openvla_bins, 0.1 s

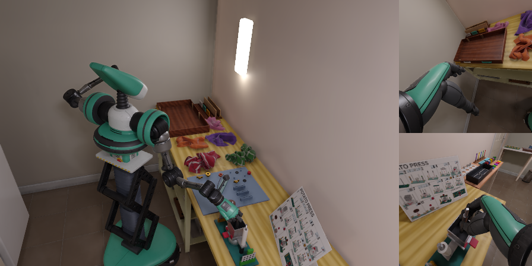R 188 403 1322, 41 58 71, 60 42 -69, 4, tips 14 36 124, 24 53 125, 6 58 125, -10 42 56, -22 42 51. L -500 -287 1970, -4 86 52, -50 43 -75, 96, tips 15 12 123, 21 -106 124, 4 -106 125, -13 -107 122, -28 -104 102. Base. Camera 2044, 4 -85 -52

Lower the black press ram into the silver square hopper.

129 128 129 126 127 129 0 128 128 128 128 129 129 128 128 128 128 128 128 128 128 128 128 128 128 128 128 128 255 128 128 128 128 128 128 128 128 128 128 128 128 128 128 128 128 128 128
